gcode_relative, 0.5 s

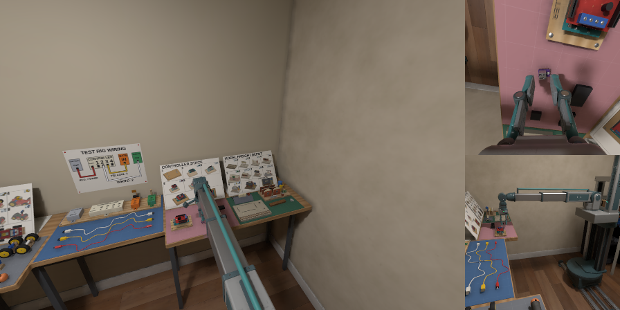R 940 3 854, 0 0 -100, 97 22 0, 26. Base. Camera 42 138 1623, 87 -32 -38, -34 -94 0

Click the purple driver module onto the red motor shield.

G91 G1 X-0.1 Y-0.1 Z-22.9 A-0.2 B-0.5 C0.5 S26.1
